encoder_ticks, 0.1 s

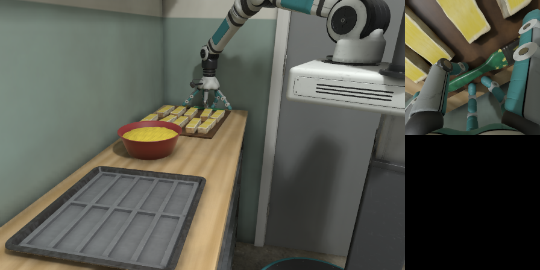R joints 26 68 62 0 50 47, 672 -294 846, 0 0 -100, 30 -95 0, 38, tips 0 -27 147, 112 -36 129, 16 22 146, -16 22 147, -113 -36 129. Torso joints 764. Base. Camera -24 902 1205, 49 -80 -34, -85 -52 2
2341,2819,2755,2051,2615,2579,38,0,-27,147,112,-36,129,16,22,146,-16,22,147,-113,-36,129,764,0,0,2048

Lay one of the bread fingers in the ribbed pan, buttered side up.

2341,2808,2761,2051,2619,2579,39,0,-27,147,113,-36,129,16,22,146,-16,22,146,-112,-36,129,764,0,0,2048
